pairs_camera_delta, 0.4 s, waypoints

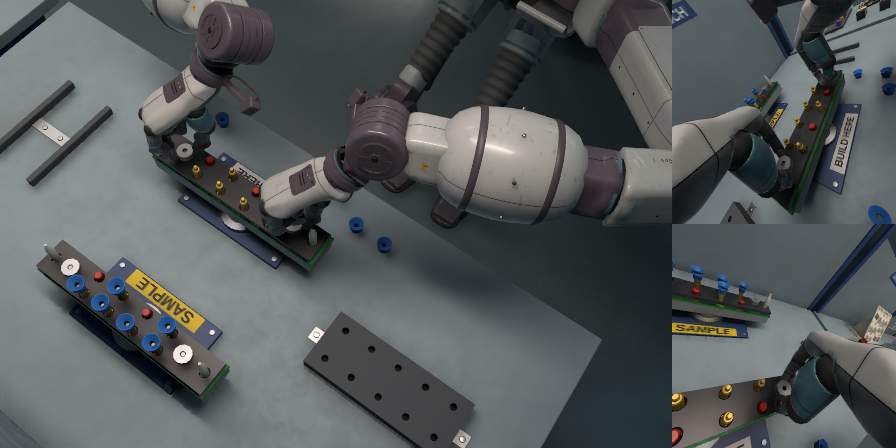R -252 -124 1129, -2 45 89, -97 21 -13, 9, tips 21 37 152, 24 79 154, 9 56 79. L -65 -1 1069, -2 46 89, 97 -21 13, 8, tips 21 -40 152, 23 -80 154, 9 -56 79. Base. Camera 1058, 2 -45 -89

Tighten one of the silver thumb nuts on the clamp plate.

R: position x=-1 y=+1 z=-1 rotation rx=+0.1 ry=+0.4 rz=+0.9 grip=+1 thumb thumb_x=+0 thumb_y=-1 thumb_z=+0 index index_x=+0 index_y=+1 index_z=+0 middle middle_x=+0 middle_y=+0 middle_z=+0 | L: position x=-1 y=+0 z=+1 rotation rx=+0.1 ry=+0.4 rz=+0.9 grip=+1 thumb thumb_x=+0 thumb_y=+1 thumb_z=+0 index index_x=+0 index_y=-1 index_z=+0 middle middle_x=+0 middle_y=+0 middle_z=+0 | base forward=+0 left=+0 turn_left=+0.0
